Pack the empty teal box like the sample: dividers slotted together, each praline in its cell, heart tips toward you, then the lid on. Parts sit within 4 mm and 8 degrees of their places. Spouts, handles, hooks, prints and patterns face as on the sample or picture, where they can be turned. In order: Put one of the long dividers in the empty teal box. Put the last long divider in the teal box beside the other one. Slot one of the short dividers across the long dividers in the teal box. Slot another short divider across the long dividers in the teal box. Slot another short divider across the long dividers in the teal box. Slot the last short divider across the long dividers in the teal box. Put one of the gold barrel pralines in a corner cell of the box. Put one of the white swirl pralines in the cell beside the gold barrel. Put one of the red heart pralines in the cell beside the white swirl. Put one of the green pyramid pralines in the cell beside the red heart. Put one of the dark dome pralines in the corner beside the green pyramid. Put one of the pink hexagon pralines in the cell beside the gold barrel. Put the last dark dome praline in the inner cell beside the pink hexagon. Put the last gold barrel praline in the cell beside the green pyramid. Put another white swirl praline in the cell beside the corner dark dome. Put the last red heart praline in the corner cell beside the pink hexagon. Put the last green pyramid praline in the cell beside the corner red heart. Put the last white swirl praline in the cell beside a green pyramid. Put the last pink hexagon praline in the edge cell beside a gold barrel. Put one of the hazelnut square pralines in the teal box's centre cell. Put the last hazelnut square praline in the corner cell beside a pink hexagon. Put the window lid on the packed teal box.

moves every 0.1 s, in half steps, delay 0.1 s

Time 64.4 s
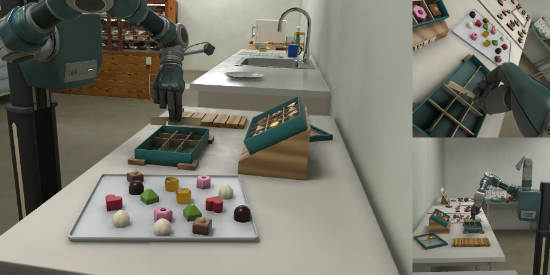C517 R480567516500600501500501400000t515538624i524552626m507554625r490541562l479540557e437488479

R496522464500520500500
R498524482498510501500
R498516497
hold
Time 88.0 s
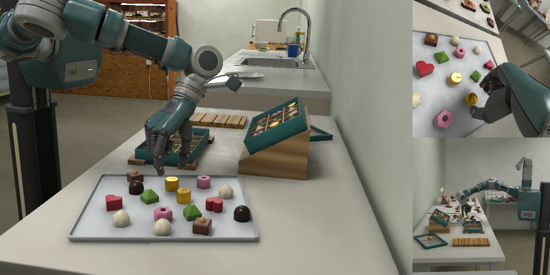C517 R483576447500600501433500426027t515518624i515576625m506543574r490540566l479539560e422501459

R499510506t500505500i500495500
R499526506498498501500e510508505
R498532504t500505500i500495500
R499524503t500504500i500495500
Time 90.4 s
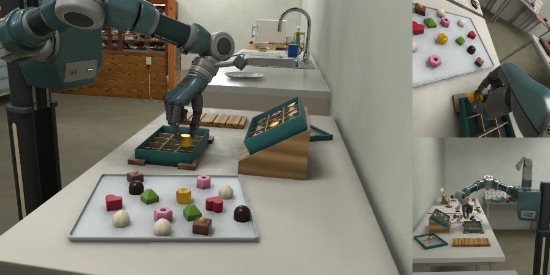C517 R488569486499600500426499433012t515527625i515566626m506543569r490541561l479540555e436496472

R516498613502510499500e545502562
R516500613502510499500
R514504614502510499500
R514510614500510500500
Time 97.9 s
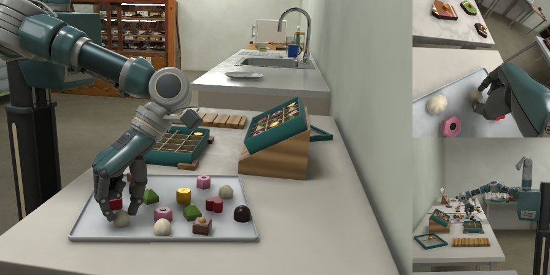C517 R464583410499600501417500445011t515528624i515565625m506543574r490540566l479539559e411509450

R499486503i500497499m500500499
R500474507t500503499i500496499m500500497r500501498l500500498
R505462526t500504499i501495499r500500497
R511456550m500500497l500500497
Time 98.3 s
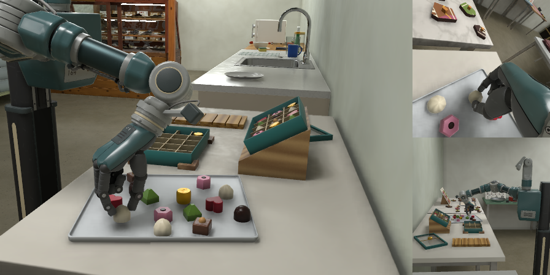C517 R465580411499600501417500445010t515529624i515564625m507543572r490540565l479539558e411508450

R518460576m500500497r500500497
R523470595l500501498
R527480604m500500498e523478516
R526484607e529480519
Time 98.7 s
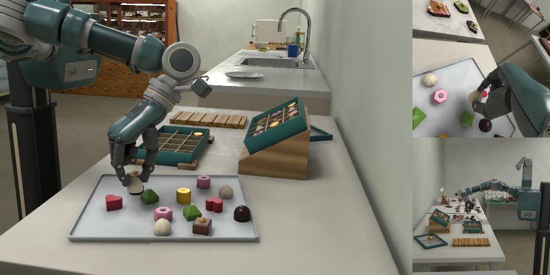C517 R469573427500600500417500445009t515529624i516563625m507544569r491540561l479540556e411503451

R526486607e533484522
R526488607
R526490607t501505499r499501499
R526494607
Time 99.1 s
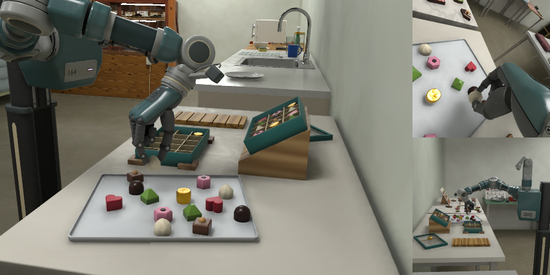C517 R474571445499600500417499445009t515529624i516563625m507544568r491540561l479540555e417499456

R526494607
R526494607e548494538
R526496607e551486546
R526498607e550490548
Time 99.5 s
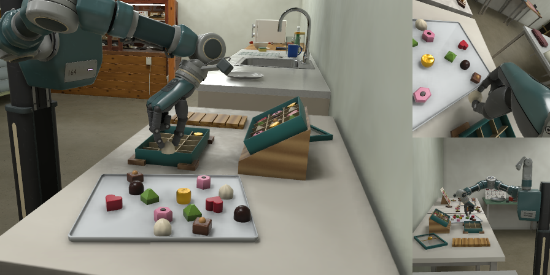C517 R479569467499600500417499445009t515529624i516563625m507544568r490541561l479540555e426498462

R526500607e553488556
R525502608e553484563
R526502607e551492565
R526504607e550506563
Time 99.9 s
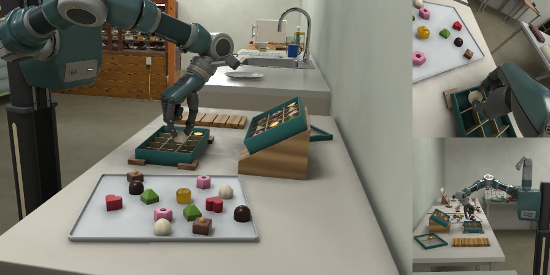C517 R485570492499600500417499445009t515529624i516563625m507544568r490541561l478540555e436495474

R525508605e548514564
R524510604
R522516593
R518520576
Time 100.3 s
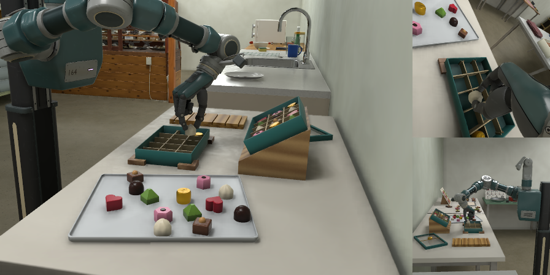C517 R491571513499600500417499445009t515529624i516563625m507544568r490541561l478540555e446496487

R510526546
R504526521
R499518506
hold
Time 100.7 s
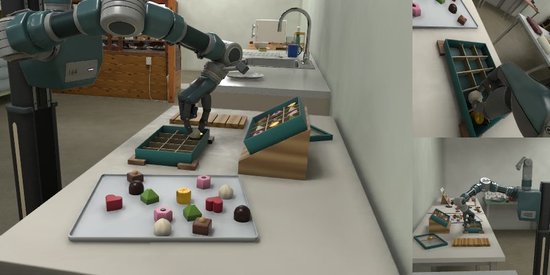C517 R493577521499600500417499445009t515529624i516563625m507544568r490541561l478540555e451501495

hold
hold
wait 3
R497500499
hold
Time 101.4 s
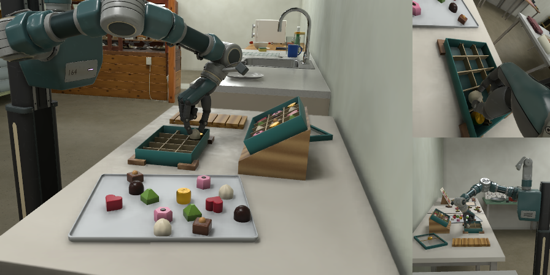C517 R493577521499600500417499445009t515529624i516563625m507544568r490541561l478540555e451501495

hold
hold
R499512503500498500500t501503499i500497499
R502524503t500501500i500499500
R500522504t500499500i500501500
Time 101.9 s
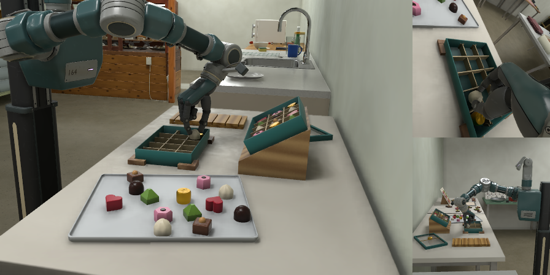C517 R493578521499600500417499444009t516529624i515563625m507544568r490541561l478540555e451502495

Rt500499500i500501500
R499496503t500498500i500502500
R498486501t500497500i500503500
R498476501t500493500i500507500m500500502r500500502l500500502
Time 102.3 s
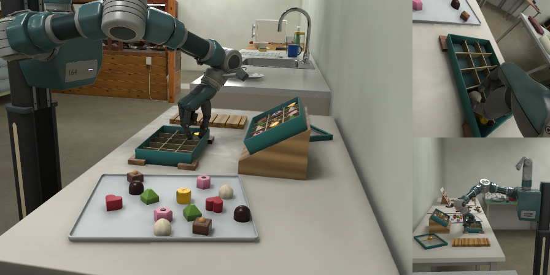C517 R493580521499600500417499444011t516528624i515565625m507544568r490541561l478540555e452503495

R497470495500502500500t500491500i500510500m500499503r500499503
R489468472500506500500m500499503r500499504
R478470443500508500500m500500504r500500502l500500502
R467474416500512500500r500500502
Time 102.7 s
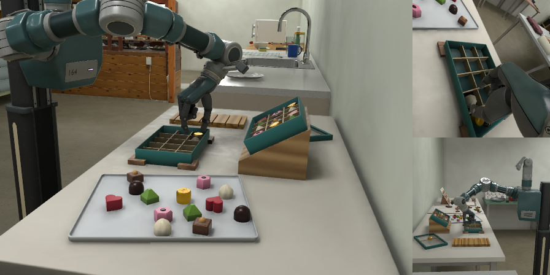C517 R492575519499600500416499445024t515519624i515574626m507543571r490540564l478540557e450500493

R461480403500514500500e451476432
R460484397500514500500r500500501l501499501
R460488397500514500500
R460492397500514500500
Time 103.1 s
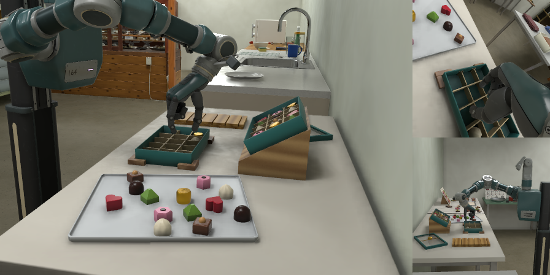C517 R485571500500600501412500453027t515518624i515576626m507543574r490540565l478540559e440495479

R460494397500516500500
R462496396498516501500
R463496398498514501500
R461500399498514501500e451502460
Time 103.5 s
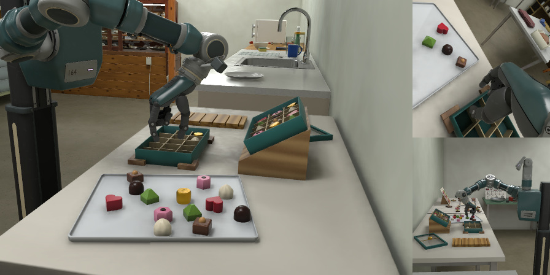C517 R477570478500600502407500463027t515518624i515576626m507543574r490540566l479539559e428495466

R460500397500514500500e453502464
R460502397500516500500
R462504396497516499500
R461506399497514499500
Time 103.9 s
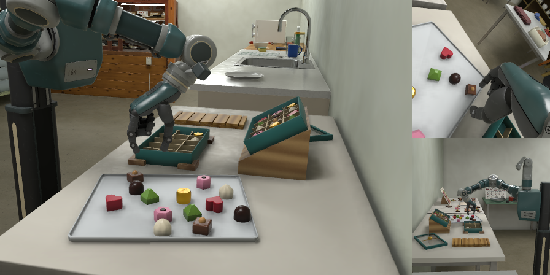C517 R469570456500600502404500473027t515518624i515576626m507543574r490540566l479539559e418496457

R461508399498514501500
R464512407500514500500
R468516418500512500500
R475520440497508499500
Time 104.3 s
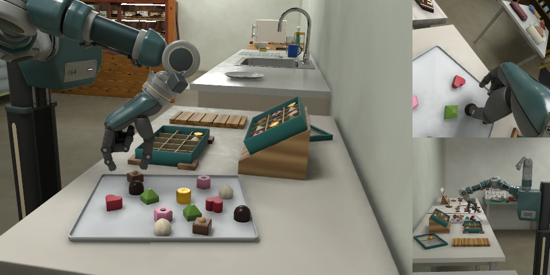C517 R462572435500600502401500483027t515518624i515576626m507543574r490540566l479539559e411499452

R483520463497506499500
R492512484
hold
hold
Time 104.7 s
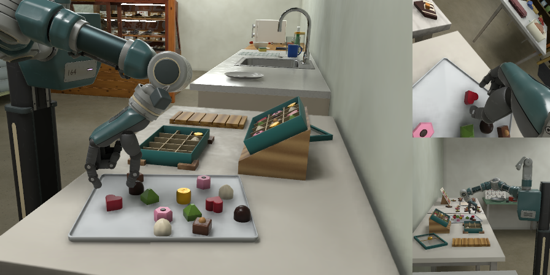C517 R458576425500600501401500488027t515518624i515576626m507543574r490540566l479539559e409503451

hold
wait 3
R499498506
hold
hold
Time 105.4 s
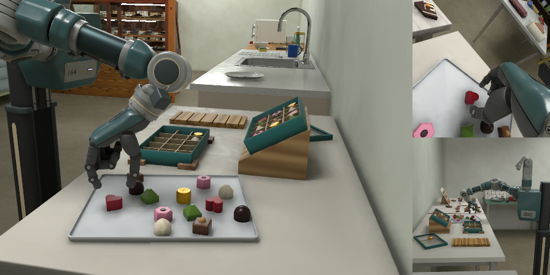C517 R458576425500600501401500488027t515518624i515576626m507543574r490540566l479539559e409503451

hold
R498516501501498502500t500505500i500495500
R500532500499494503500
R500534500t499505500i499495500
R499522503t499504500i499495500
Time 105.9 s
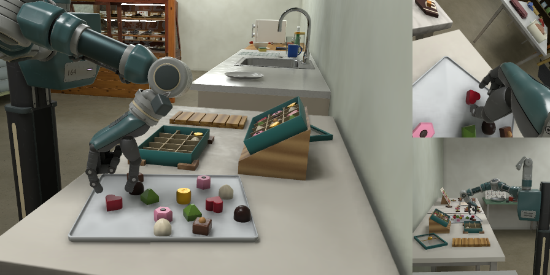C517 R458578425500600502401500487023t516520624i515573626m507543574r490540566l479539559e410504451

R498510504t500504500i500495500
Rt500504500i500494500
Rt500499500i500496500
Rt501503499i501495499m499500499r500500499
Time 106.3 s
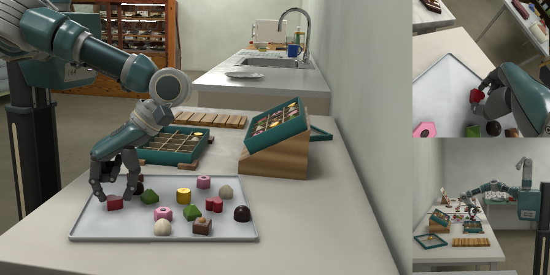C517 R458582425499600501401499485015t515525624i515567626m507543574r490540566l479539559e411506451

Rt501504499m500500497r500500498l500500498
R499500503t500507499i500495499r500500497
Rm500500497r500500497l500500497
R499496503m500500497
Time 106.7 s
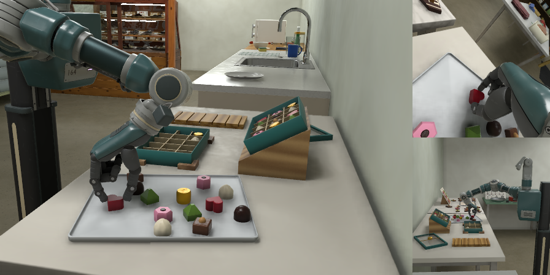C517 R458583425499600501401499485015t515525624i515565626m507543572r490540564l479539558e411506451

R499484503t500505499r500501498l500501498e502492503
R500470507500502500500e500484504
R507458526500510500500e507482507
R517456549500522500500
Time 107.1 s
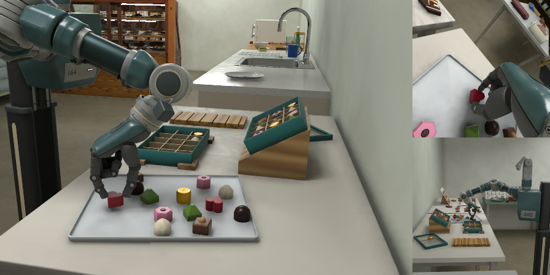C517 R459580425499600501401499486014t515526624i515566626m507543569r490541561l478540555e411504451

R527462571499530498500
R532472582499536498500
R533480588500540500500
R533484588502540499500
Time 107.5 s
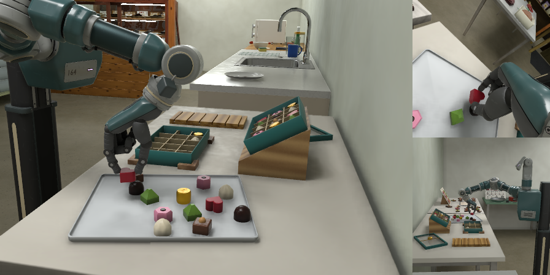C517 R463572438500600500400500505014t515526624i515566626m507543569r490541561l478540555e414501453

R533488588502540499500e528496518
R533490588502540499500
R533492588500540500500
R533494588502540499500
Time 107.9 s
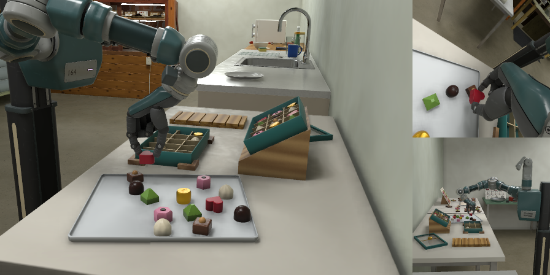C517 R471570455500600501406500533014t515526624i515566626m507543569r490541561l478540555e419500457

R533496588502540499500
R533498588502540499500
R533498588500540500500
R531500589500540500500e517496515
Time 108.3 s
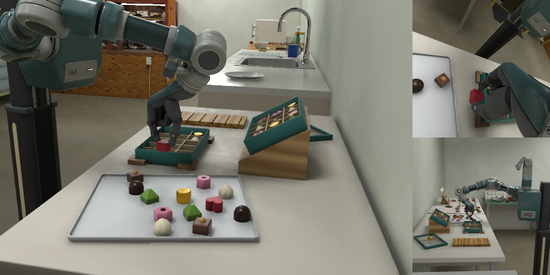C517 R477569471500600501417500555014t515526624i515566626m507543569r490541561l478540555e423500459

R533502588501540497500
R533504588501540497500
R533506588502540499500
R532510586502540499500
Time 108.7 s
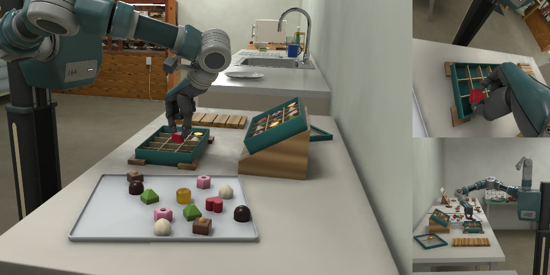C517 R485569491500600500438500579014t515526624i515566626m507543569r490541561l478540555e427499462

R529516579501536497500
R525520567501530497500
R517526544499520498500
R507528522500510500500e512510507
